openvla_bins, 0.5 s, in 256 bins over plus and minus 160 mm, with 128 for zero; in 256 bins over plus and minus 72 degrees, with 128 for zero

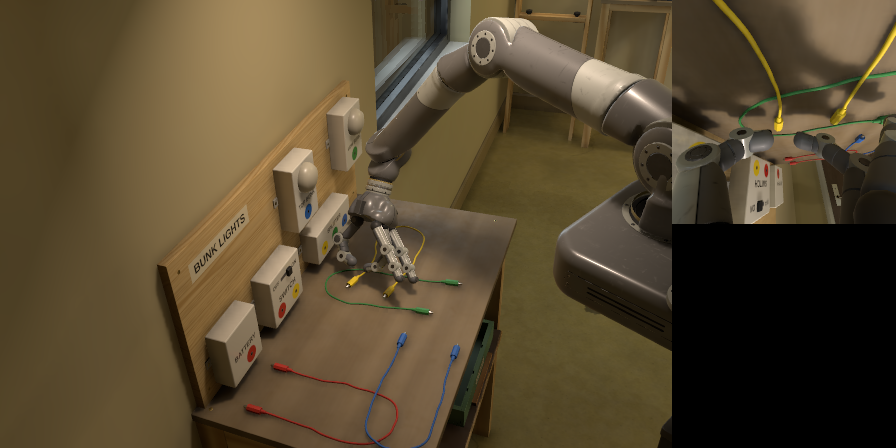R 53 101 1522, -24 97 4, 78 22 -59, 23, tips 0 -25 158, 30 125 157, 0 22 160, -30 125 157. Camera 976, -7 -82 -56

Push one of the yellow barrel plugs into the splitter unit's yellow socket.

121 143 132 128 128 127 40 128 128 128 128 128 128 128 128 128 128 128 128
